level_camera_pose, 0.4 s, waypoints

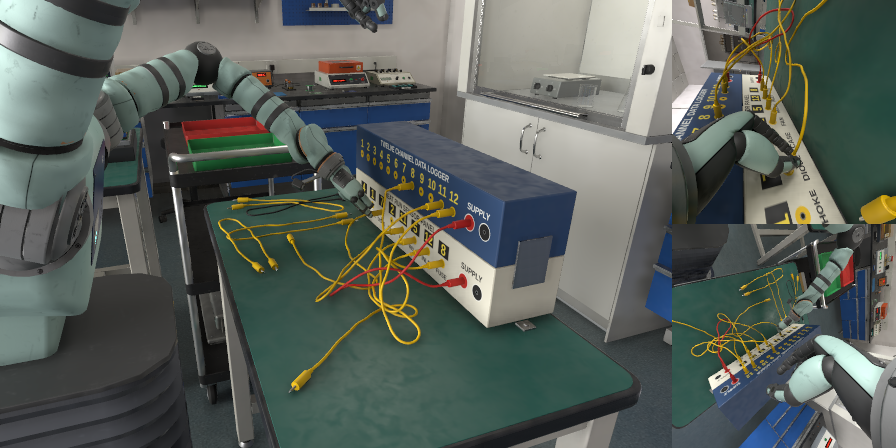R 52 6 693, 56 80 -21, -31 43 85, 9, tips 13 24 104, 13 54 105, 5 37 63. L 69 404 1005, 57 79 23, -43 5 90, 0, tips 14 -29 105, 14 -43 105, 6 -37 53. Base. Camera 458, 0 39 92, 100 1 0
R513501423556580479469543585009t500500500i500500500m500500500 L517601501557579523457505590000t500500500i500500500m500500500 B500500500

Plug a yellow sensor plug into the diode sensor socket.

R514502423556580479469543585009i499501500 L516601502557579523457505590000t499487496i502510496
